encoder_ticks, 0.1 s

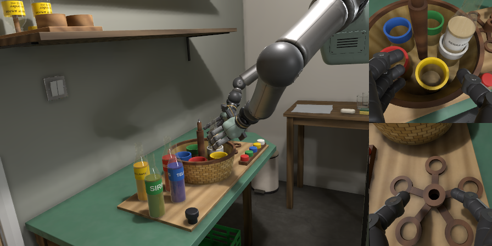R joints 56 40 -91 63 -36 30 120, 577 -166 91, 9 73 -68, 99 -13 -1, 58, tips 0 -39 145, 23 103 129, 0 37 147, -23 102 130. L joints 45 63 -101 122 15 -38 150, 477 160 173, 68 -35 -65, -48 -87 -3, 74, tips 0 47 145, 23 -45 147, 0 -45 147, -23 -45 147. Torso joints 919. Camera 106 1218 564, 43 -86 -26, -90 -42 -9
2689,2508,1012,2762,1644,2393,3419,58,0,-39,145,23,103,129,0,37,147,-23,102,130,2558,2764,904,3438,2223,1620,3758,74,0,47,145,23,-45,147,0,-45,147,-23,-45,147,919

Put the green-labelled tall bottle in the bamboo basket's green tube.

2688,2506,1012,2759,1645,2394,3418,58,0,-39,145,23,103,129,0,36,146,-23,103,129,2594,2863,916,3439,2110,1714,3814,75,0,48,145,23,-45,147,0,-45,147,-23,-44,147,920
